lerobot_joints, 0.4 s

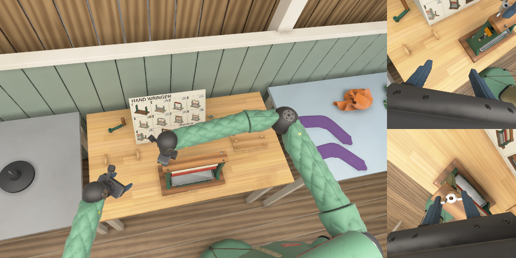R joints 96 -3 -95 88 -85 85 37, 651 325 272, 0 0 -100, 81 -59 0, 41. L joints 93 97 -95 120 -76 57 -30, 602 542 274, 38 -42 -83, -74 -67 0, 78. Torso joints 683. Base. Camera 222 437 1462, 42 -21 -89, -27 -96 10
{"right_j1.pos": 95.8, "right_j2.pos": -2.5, "right_j3.pos": -94.6, "right_j4.pos": 88.2, "right_j5.pos": -84.8, "right_j6.pos": 84.9, "right_j7.pos": 36.6, "right_grip.pos": 37, "left_j1.pos": 93.4, "left_j2.pos": 97.1, "left_j3.pos": -95.3, "left_j4.pos": 120.2, "left_j5.pos": -75.8, "left_j6.pos": 57.4, "left_j7.pos": -29.6, "left_grip.pos": 71, "t1.pos": 683.4, "forward.pos": 0.0, "left.pos": 0.0, "turn_left.pos": 0.0}

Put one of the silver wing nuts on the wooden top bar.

{"right_j1.pos": 95.5, "right_j2.pos": -2.5, "right_j3.pos": -94.8, "right_j4.pos": 88.4, "right_j5.pos": -85.0, "right_j6.pos": 84.6, "right_j7.pos": 36.7, "right_grip.pos": 23, "left_j1.pos": 93.4, "left_j2.pos": 97.1, "left_j3.pos": -95.3, "left_j4.pos": 120.2, "left_j5.pos": -75.8, "left_j6.pos": 57.4, "left_j7.pos": -29.7, "left_grip.pos": 71, "t1.pos": 683.4, "forward.pos": 0.0, "left.pos": -0.1, "turn_left.pos": 0.0}
